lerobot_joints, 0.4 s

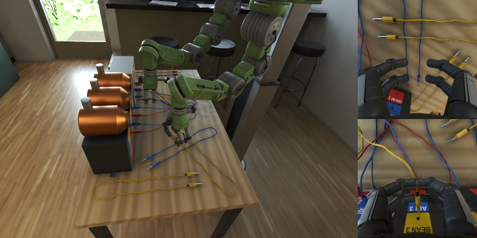R joints -40 43 9 60 120 146 71, 526 163 127, 3 -1 -100, 0 100 -1, 0, tips 18 -7 130, 18 3 130, -18 11 129, -18 -11 129. L joints 31 -21 75 59 119 148 28, 420 401 99, 0 0 -100, -49 87 0, 34, tips 18 25 131, 18 -25 131, -18 -25 130, -18 25 131. Torso joints 706. Base. Camera 515 921 672, -14 -74 -66, -99 13 6
{"right_j1.pos": -39.7, "right_j2.pos": 43.1, "right_j3.pos": 9.4, "right_j4.pos": 60.4, "right_j5.pos": 120.1, "right_j6.pos": 145.7, "right_j7.pos": 70.9, "right_grip.pos": 0, "right_thumb_x.pos": 18.2, "right_thumb_y.pos": -7.0, "right_thumb_z.pos": 129.6, "right_index_x.pos": 18.4, "right_index_y.pos": 3.2, "right_index_z.pos": 129.6, "right_middle_x.pos": -18.4, "right_middle_y.pos": 11.3, "right_middle_z.pos": 129.0, "right_ring_x.pos": -18.4, "right_ring_y.pos": -11.1, "right_ring_z.pos": 128.9, "left_j1.pos": 30.8, "left_j2.pos": -20.6, "left_j3.pos": 75.1, "left_j4.pos": 58.6, "left_j5.pos": 119.4, "left_j6.pos": 148.5, "left_j7.pos": 27.8, "left_grip.pos": 27, "left_thumb_x.pos": 18.2, "left_thumb_y.pos": 24.5, "left_thumb_z.pos": 131.0, "left_index_x.pos": 18.4, "left_index_y.pos": -25.0, "left_index_z.pos": 130.6, "left_middle_x.pos": -18.4, "left_middle_y.pos": -24.7, "left_middle_z.pos": 130.4, "left_ring_x.pos": -18.4, "left_ring_y.pos": 24.6, "left_ring_z.pos": 130.7, "t1.pos": 705.6, "forward.pos": 0.0, "left.pos": 0.0, "turn_left.pos": 0.0}

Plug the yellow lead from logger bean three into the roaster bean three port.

{"right_j1.pos": -39.4, "right_j2.pos": 43.2, "right_j3.pos": 9.0, "right_j4.pos": 60.5, "right_j5.pos": 121.0, "right_j6.pos": 144.6, "right_j7.pos": 71.4, "right_grip.pos": 0, "right_thumb_x.pos": 18.3, "right_thumb_y.pos": 13.0, "right_thumb_z.pos": 113.3, "right_index_x.pos": 18.4, "right_index_y.pos": -25.8, "right_index_z.pos": 102.4, "right_middle_x.pos": -18.4, "right_middle_y.pos": -18.1, "right_middle_z.pos": 105.5, "right_ring_x.pos": -18.4, "right_ring_y.pos": 18.1, "right_ring_z.pos": 106.1, "left_j1.pos": 30.9, "left_j2.pos": -20.6, "left_j3.pos": 75.1, "left_j4.pos": 58.5, "left_j5.pos": 119.4, "left_j6.pos": 148.5, "left_j7.pos": 27.7, "left_grip.pos": 26, "left_thumb_x.pos": 18.3, "left_thumb_y.pos": 24.4, "left_thumb_z.pos": 131.0, "left_index_x.pos": 18.4, "left_index_y.pos": -25.6, "left_index_z.pos": 131.0, "left_middle_x.pos": -18.4, "left_middle_y.pos": -24.8, "left_middle_z.pos": 130.4, "left_ring_x.pos": -18.4, "left_ring_y.pos": 24.4, "left_ring_z.pos": 130.7, "t1.pos": 705.6, "forward.pos": 0.1, "left.pos": 0.0, "turn_left.pos": 0.0}
